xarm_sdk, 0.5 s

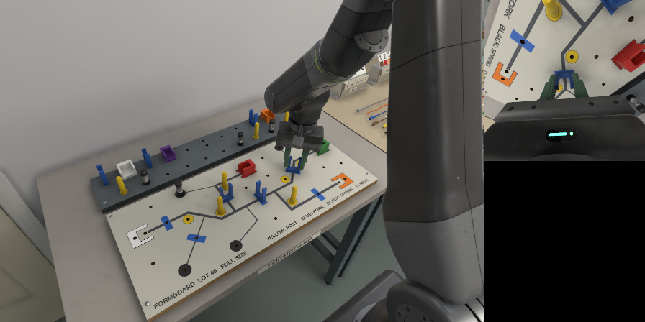R 499 -144 31, 0 0 -100, 71 71 0, 31. Base. Camera 100 306 591, 60 -41 -69, -55 -83 2
arm.set_servo_cartesian([499.1, -143.8, 30.8, 179.9, 0.0, 134.9])
arm.set_gripper_position(240)
base.move(0.0, 0.0, 0.0)

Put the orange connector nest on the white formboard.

arm.set_servo_cartesian([498.8, -144.2, 41.6, 179.8, 0.1, 134.9])
arm.set_gripper_position(356)
base.move(0.1, -0.1, 0.0)
